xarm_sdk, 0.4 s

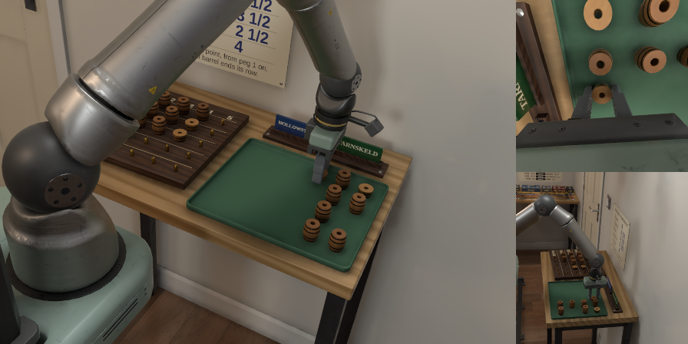R 536 -219 880, 0 0 -100, -100 -4 0, 29. Base. Camera -352 -443 1526, 75 31 -59, 44 -89 9
arm.set_servo_cartesian([535.7, -219.3, 880.0, 179.9, 0.1, -87.5])
arm.set_gripper_position(224)
base.move(0.0, 0.0, 0.0)

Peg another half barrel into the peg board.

arm.set_servo_cartesian([535.7, -219.3, 888.5, 179.9, 0.1, -87.5])
arm.set_gripper_position(0)
base.move(0.0, 0.3, 0.0)
